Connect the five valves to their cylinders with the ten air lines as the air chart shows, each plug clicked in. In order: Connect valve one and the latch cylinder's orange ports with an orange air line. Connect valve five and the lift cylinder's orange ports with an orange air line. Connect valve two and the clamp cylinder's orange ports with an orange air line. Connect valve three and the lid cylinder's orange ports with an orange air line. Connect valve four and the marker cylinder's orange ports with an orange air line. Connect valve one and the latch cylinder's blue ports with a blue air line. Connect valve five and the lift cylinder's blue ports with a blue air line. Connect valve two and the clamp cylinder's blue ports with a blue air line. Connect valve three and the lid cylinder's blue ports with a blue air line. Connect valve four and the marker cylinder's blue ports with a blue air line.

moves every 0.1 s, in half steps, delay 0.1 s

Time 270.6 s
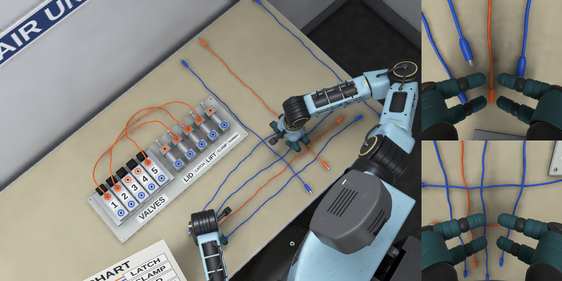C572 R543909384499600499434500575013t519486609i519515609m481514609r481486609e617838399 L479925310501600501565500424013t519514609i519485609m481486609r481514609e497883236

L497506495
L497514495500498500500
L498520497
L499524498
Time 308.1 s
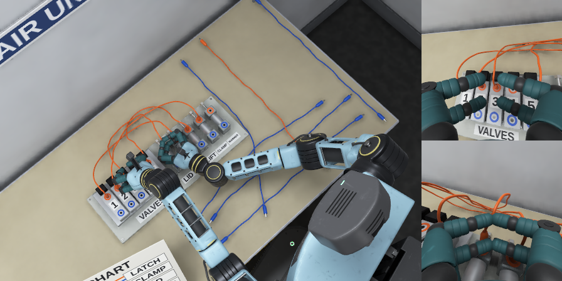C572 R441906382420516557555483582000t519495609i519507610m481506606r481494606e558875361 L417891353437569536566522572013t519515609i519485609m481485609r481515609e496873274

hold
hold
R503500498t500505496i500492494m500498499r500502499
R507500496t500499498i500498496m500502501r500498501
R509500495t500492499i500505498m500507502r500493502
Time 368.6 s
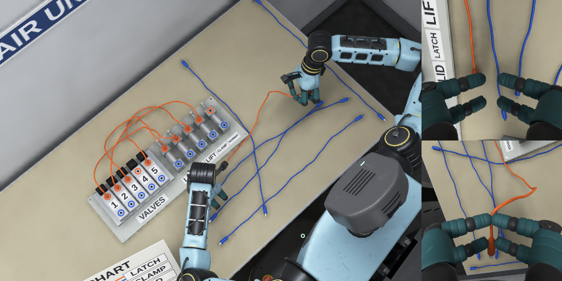C572 R549881407483595474459517590000t519493609i519507609m481511608r481488608e633827405 L478918343502600499572498431013t519514609i519485609m481485609r481515609e475862265

L492536542
L494520522
hold
hold
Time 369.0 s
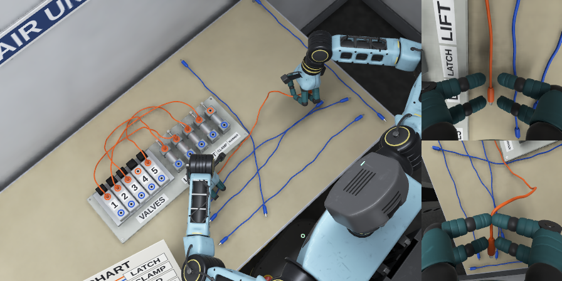C572 R549881407483595474459517590000t519493609i519507609m481511608r481488608e634827405 L477924351502600500574499432013t519514609i519485609m481485609r481515609e478863274

hold
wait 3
L498498497
hold
hold
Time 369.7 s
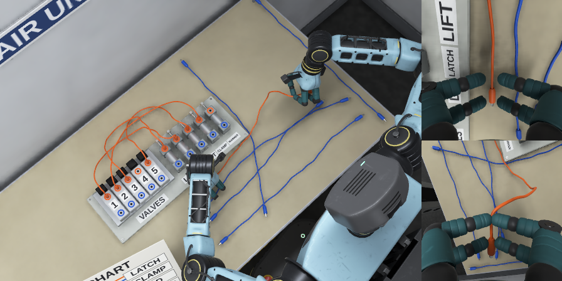C572 R549881407483595474459517590000t519493609i519507609m481511608r481488608e634827405 L476925351501600501574500432013t519514609i519485609m481485609r481515609e478863274

hold
hold
hold
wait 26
L501508495500498500500
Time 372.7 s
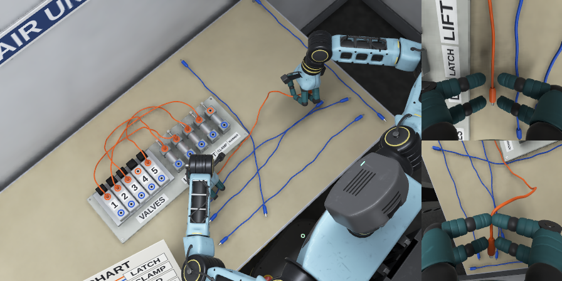C572 R549881407483595474459517590000t519493609i519507609m481511608r481488608e633827405 L476924351501600501574500432013t519514609i519485609m481485609r481515609e478863274

L500516493500496500500
L500522493
L500522496500496500500
L501522497
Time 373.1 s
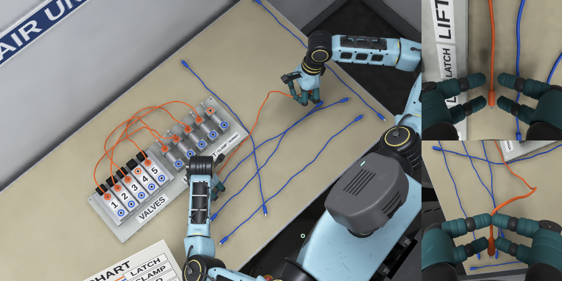C572 R549881407483595474459517590000t519493609i519507609m481511608r481488608e633827405 L476927350501600501575500433013t519514609i519485609m481485609r481515609e479863273

L501522497
L501518497502500499500
L499514498
L498510501
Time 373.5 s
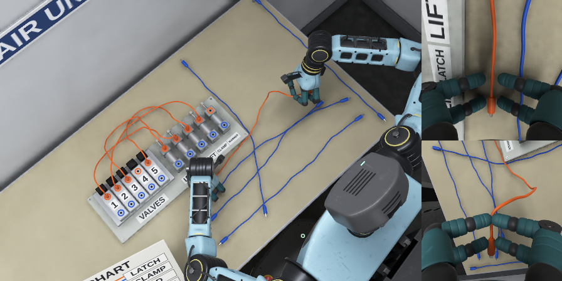C572 R549881407483595474459517590000t519493609i519507609m481511608r481488608e633827405 L476930350501600501575500434013t519514609i519485609m481485609r481515609e480864274

L497508502
hold
Lm500500501
hold
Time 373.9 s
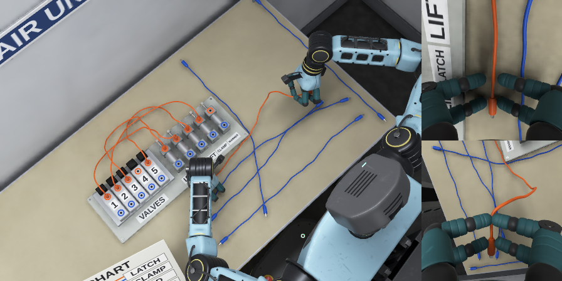C572 R549881407483595474459517590000t519493609i519507609m481511608r481488608e633827405 L476931350501600501575500434012t519514609i519486609m481486608r481515608e480864274

Lr500499501
Lm500499502
Lm500498502r500499502
Lr500500502
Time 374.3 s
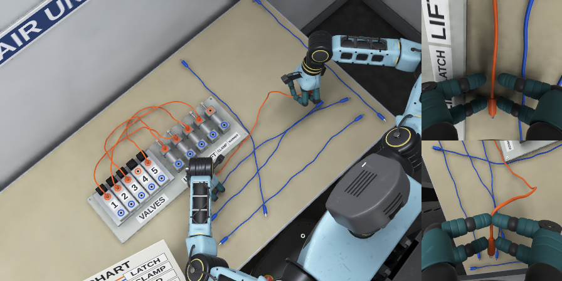C572 R549881407483595474459517590000t519493609i519507609m481511608r481488608e633827405 L476931351501600501575500434012t519514609i519486609m481487608r481514608e480864274

hold
Lt500496501i500504501m500503502r500496502
Lt500495500m500504501r500496501
Lt500495500i500505500m500504501r500496501
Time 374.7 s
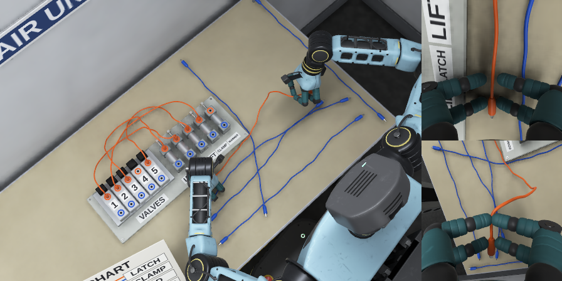C572 R549881407483595474459517590000t519493609i519507609m481511608r481488608e633827405 L476931351501600501575500434009t519512609i519487609m481488609r481513609e480864275

Lt500495500i500505500m500499500r500501500
Lt500495500i500505500
Lt500495500i500505500
Lt500500499i500501500m500500501
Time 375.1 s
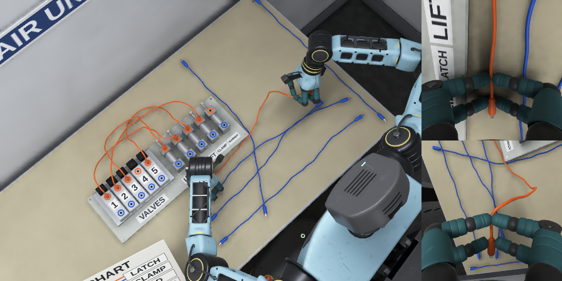C572 R549881407483595474459517590000t519493609i519507609m481511608r481488608e633827405 L476931351501600501575500434000t519507609i519491609m481488608r481513608e480864275

Lt500498498i500503498m500503499r500497499
Lt500497497i500506496m500506497r500494497
L500506496
L500504496i500505497
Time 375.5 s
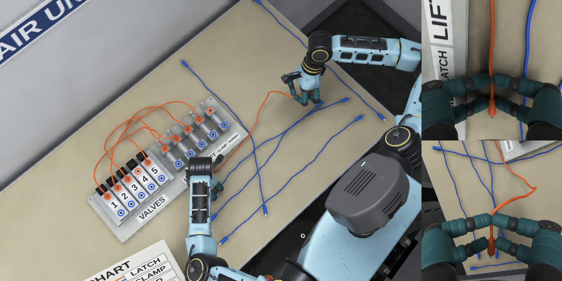C572 R549881407483595474459517590000t519493609i519507609m481511608r481488608e633827405 L475931351501600501575500434000t519507609i519491609m481489608r481512608e480864274

L500500496r500496498
L500496496
L500490496
L501484497m500504498
L501476497
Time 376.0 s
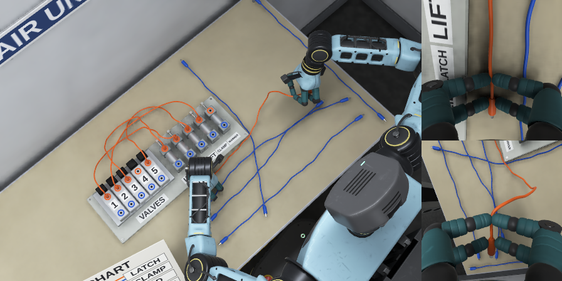C572 R549881407483595474459517590000t519493609i519507609m481511608r481488608e633827405 L475930351502600501575500434000t519507609i519491609m481489608r481512608e480864274

L501474497
L501474497
L501476497
hold
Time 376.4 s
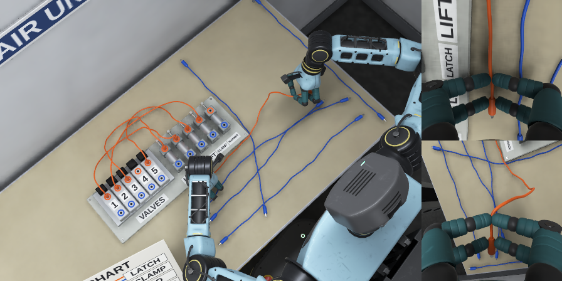C572 R549881407483595474459517590000t519493609i519507609m481511608r481488608e634827405 L475927351501600501575500434000t519507609i519491609m481489608r481512608e479864274

L499490498
hold
hold
hold
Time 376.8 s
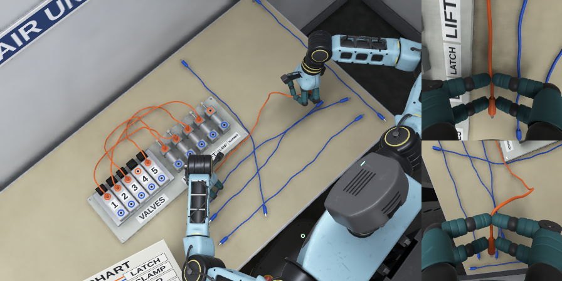C572 R549881407483595474459517590000t519493609i519507609m481511608r481488608e633827405 L475925351502600501575500434000t519507609i519491609m481489608r481512608e478863274

R498496497500502500500 L497486495500498500500
R493490500500504500500 L492470493501494502500e485488495
R486482504499508503500 L482442489505488501500
R477476508499512505500 L474416487512480500500
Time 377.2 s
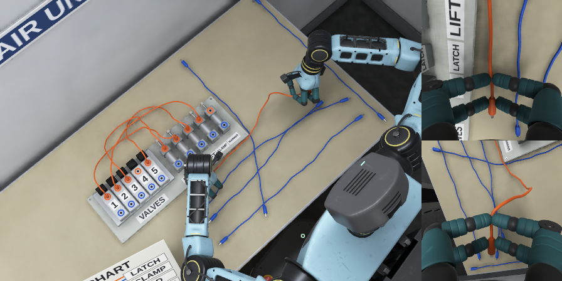C572 R548880407482595474460517590000t519493609i519507609m481511608r481488608e633827405 L475922351501600502576500435000t519507609i519491609m481489608r481512608e478862273

R470472512494516510500 L465392483520474498500
R467468514492516514500 L457378481529470497500
R462466515487516517500 L451376480533468497500
R459466512485514518500 L446382478535466496500
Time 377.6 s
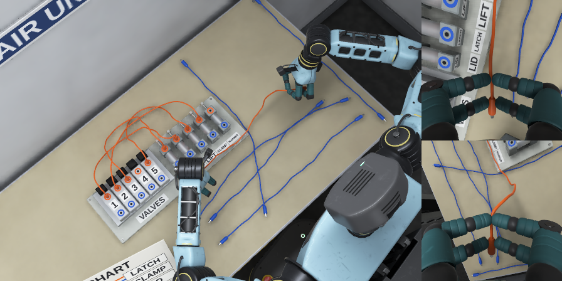C572 R543876410475593473467518593000t519493609i519507609m481511608r481488608e632828406 L469905349501599514585507448000t519507609i519491609m481489608r481512608e473859266

R454468508486514520500e485502506 L440390477535464496500
R449470504489514520500 L435396475535464496500
R442470499490514522500 L426398471534464499500
R437470495491514524500 L416402465531462501500
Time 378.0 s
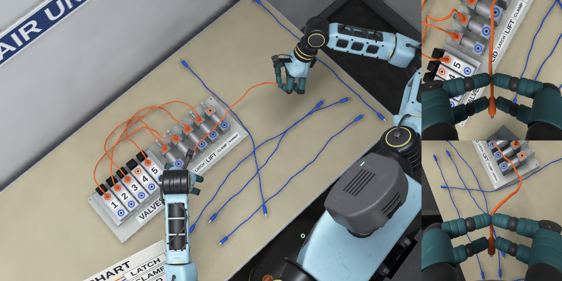C572 R535870412463587468472522593000t519493609i519507609m481511608r481488608e629828407 L459887346498595533594514467000t519507609i519492609m481489608r481512608e469856256

R434470497488516523500 L402408462529462502500e486470448
R430470499488516523500 L394414464527464503500e487470454
R426470508484518521500 L389424476529466502500
R424472516482518522500 L394432492533466502500
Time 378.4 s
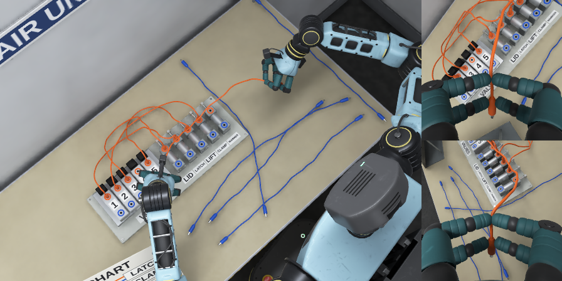C572 R525866411451581466477525594000t519493609i519507609m481511608r481488608e625830408 L445873341490589545598517487000t519507609i519492609m481489608r481512608e467852247

R426474531480520521500 L408444521535464501500
R428476544480520521500 L427456549535464501500
R428480555481522520500 L446468579535462501500
R429482566482524522500 L464480602535462501500
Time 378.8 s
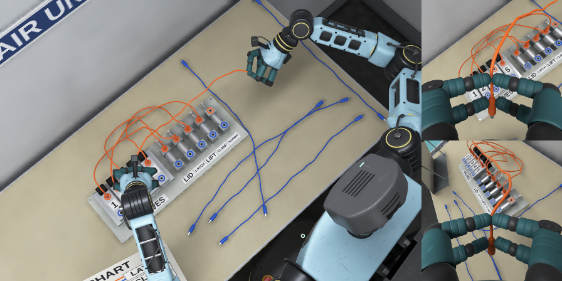C572 R512861415439571463483533593000t519493609i519507609m481511608r481488608e617834409 L429863343480580557598517510000t519507609i519492609m481489608r481512608e466850247

R431490572483526523500 L475490618536462502500
R434496575486528529500 L485498626535464505500
R446506570493524536500 L497506619532472507500
R459516561502522543500e487536489 L510514605528480512500
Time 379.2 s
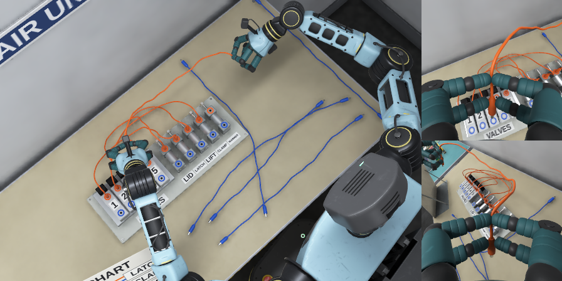C572 R499859429425556466491542590000t519493609i519507609m481511608r481488608e608838410 L422861364466566566593512536000t519507608i519492609m481489608r481512608e468853260

R477528543510520545500 L524520581523490512500
R491536528513522546500 L534526559520496511500
R502540511514522545500 L543530538520500507500
R506544494516524544500 L545534522521502504500
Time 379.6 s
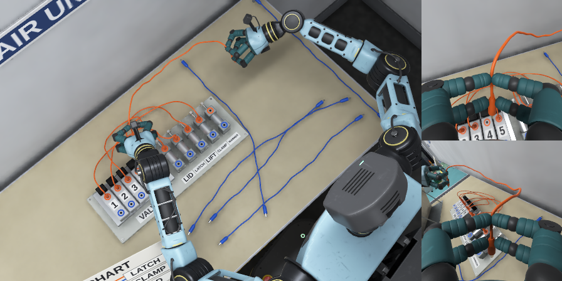C572 R494863436410537477491536593000t519493609i519507609m481511608r481488608e608844408 L425864378458556572589512543000t519507608i519492609m481489608r481512608e472857269

R505546481519526542500 L544536509522502501500e525538479
R504550470518530540500 L540538498525500499500
R499550462518534536500 L530542488527498498500
R492550458518536531500 L521544481530496499500
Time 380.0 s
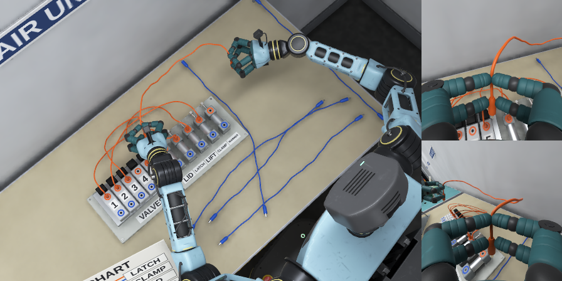C572 R494870434402516493498525597000t519493609i519507609m481511608r481488608e615855401 L432870380458546578590508544000t519507608i519492608m481489608r481512608e476863266

R485550453518540524500 L507546473532494503500
R479548455518544520500 L495546468534490506500
R470546455517548513500 L482546464533488509500
R463542456516548507500 L472546463532486512500
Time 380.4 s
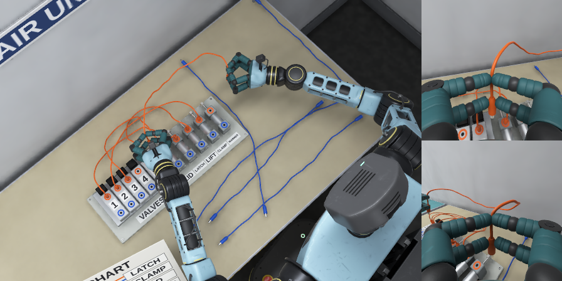C572 R491878428401502516516516597000t519494609i519507609m481511608r481488608e616869389 L433877376454531583588501548000t519507608i519492608m481489608r481512608e483872260

R457542458514550501500 L462548462530484515500
R452542456514550496500e435548427 L456550460526484517500
R452544456511550491500e423542427 L454554460521482516500
R452548456509548488500e416534426 L454558460515482514500
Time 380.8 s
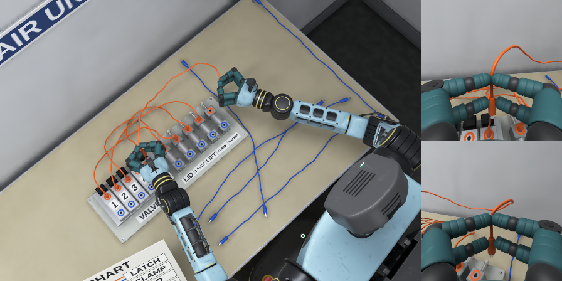C572 R485885422410499543543509590000t519494609i519507609m481511608r481488608e609880376 L426884370446514583584499555000t519507608i519492608m481489608r481512608e493879258

R455556457505544485500 L457564462510482513500
R461560460503538485500 L464570465506484510500
R472554468502528487500 L478564474504488507500
R486546476 L489552481
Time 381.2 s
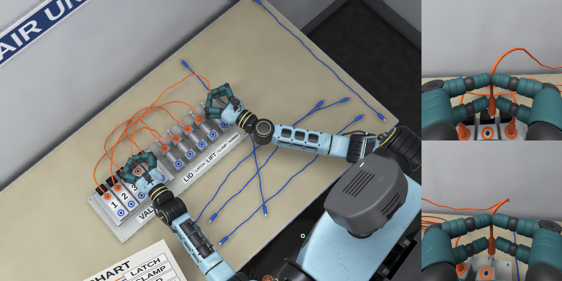C572 R478895417423504563563502577000t519494609i519507609m481511608r481488608e596884364 L419895364438505578579501562000t519507608i519492608m481489608r481512608e501882262

R495528487 L498530489
hold
hold
R502500499 L502500499
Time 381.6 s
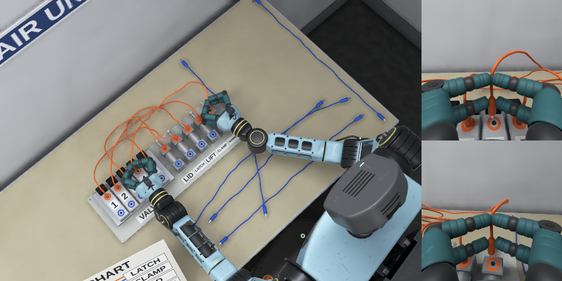C572 R476900415426505567567500574000t519494609i519507609m481511608r481488608e591885361 L418900363436504577577501564000t519507608i519492608m481489608r481512608e503883264

hold
hold
R502498499500502500500
hold
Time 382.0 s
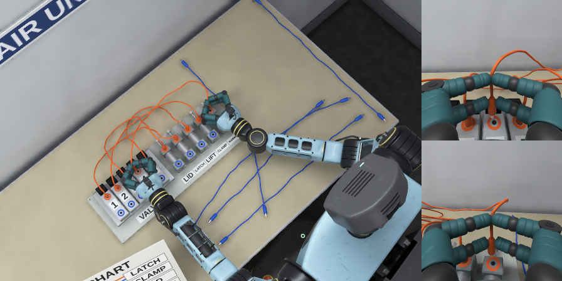C572 R476900414426505567567500574000t519494609i519507609m481511608r481488608e591885361 L418900363436504577577501564000t519507608i519492608m481489608r481512608e503883264

L503496501
R502498499500500500500 L503496501501500502500
hold
hold
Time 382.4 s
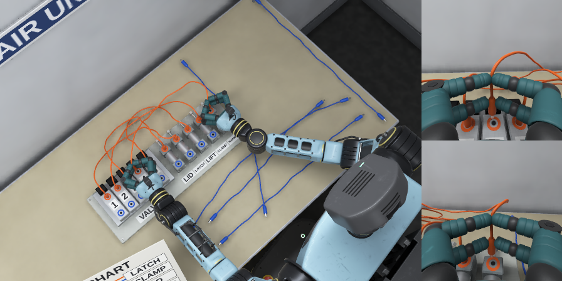C572 R476900415426505567568500574000t519494609i519507609m481511608r481488608e591885361 L418900363436504577577501564000t519507608i519492608m481489608r481512608e503883264

hold
hold
hold
hold
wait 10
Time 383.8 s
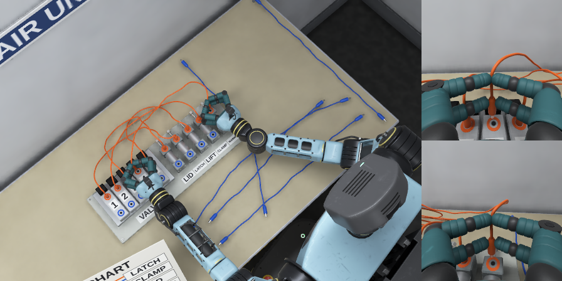C572 R476900415426505567567500574000t519494609i519507609m481511608r481488608e591885361 L418900363436503577577502564000t519507608i519492608m481489608r481512608e503883264

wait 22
R503502498 L503502501
R503506498 L504508500
R506510499 L504510500501500502500
R506512499503500501500 L504512500
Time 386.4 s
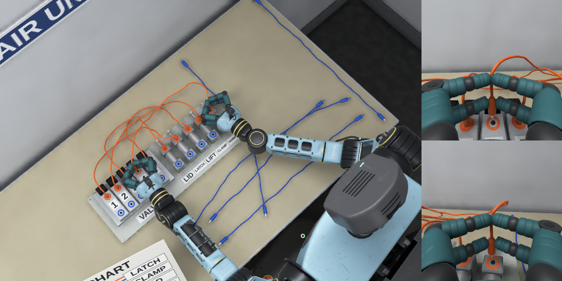C572 R477901414426506567567500574000t519494609i519507609m481511608r481488608e591885361 L418901363436503577577502564000t519507608i519492608m481489608r481512608e504883265

R504514500 L504512500
R504514500 L503514501
R503514501500500500500 L503512501
R502512499 L502514499
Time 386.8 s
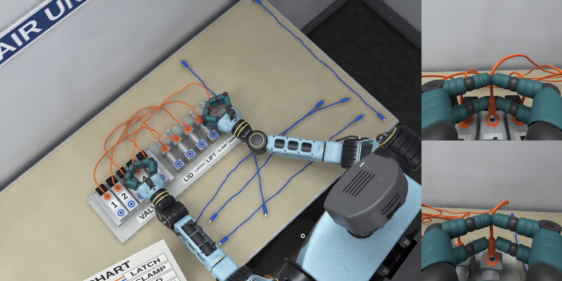C572 R477903414426504567567499574000t519494609i519507609m481511608r481488608e591885361 L418903363436502577577502564000t519507608i519492608m481489608r481512608e504883266

R502512499 L502512499
R502510499 L502512499
R502510499 L502510499
R500510500 L502510499
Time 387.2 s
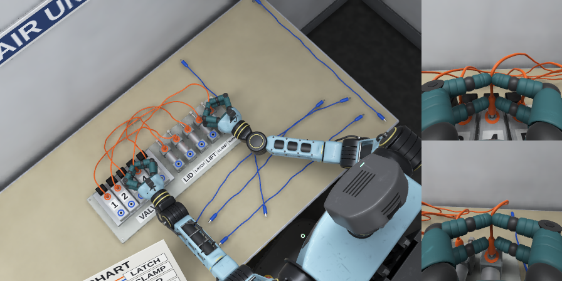C572 R477905414426505567567499574000t519494609i519507609m481511608r481488608e591885361 L418905363436502577577502564000t519507608i519492608m481489608r481512608e504883267

R500510500
L500508500
hold
hold
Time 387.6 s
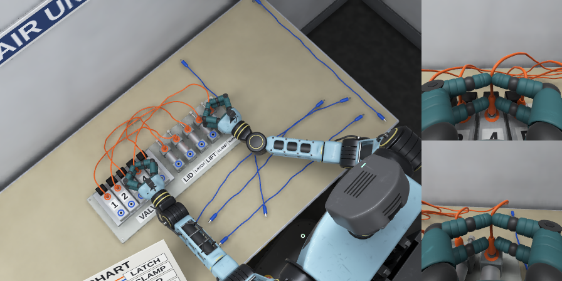C572 R477906415426505567567499574000t519494609i519507609m481511608r481488608e590884361 L418906363436502577577502564000t519507608i519492608m481489608r481512608e504882268

hold
Rt500502498i500496497m500497498r500503498 Lt500498499i500503498m500503499
Rt500498499i500501498m500500499r500500499 Lt500502499i500499499m500500499r500499499
Rt500493500i500506499m500503500r500497500 Lt500507501i500494501m500497501r500502501
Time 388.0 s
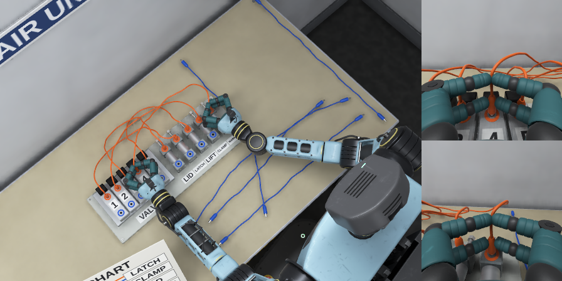C572 R477906415426505567567499574000t519494609i519507609m481511608r481488608e590884361 L418906363436502577577502564000t519507609i519492609m481489608r481512608e504882268

Rt500492501i500508500m500504501r500497501 Lt500508501i500493501m500496501r500503501
Rm500504501r500497501 Li500494501m500496501r500504501
Lr500503501
Rt500499500
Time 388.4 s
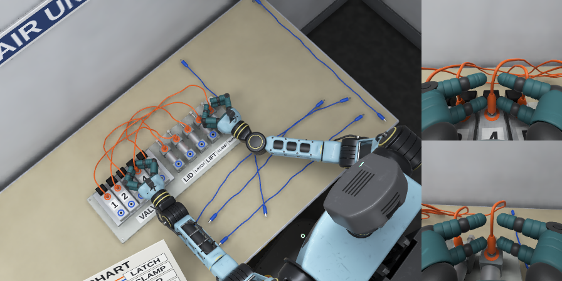C572 R477906415426505567567499574011t519486609i519514609m481514609r481486608e590885361 L418907364436503577577502564012t519515609i519486609m481486609r481514609e504882268

Lm500498500r500500501
Lm500499500r500499500
R500498500497500499500 L500498500499500498500m500501500
R498498501494500494500 L501498502494500494500m500501500
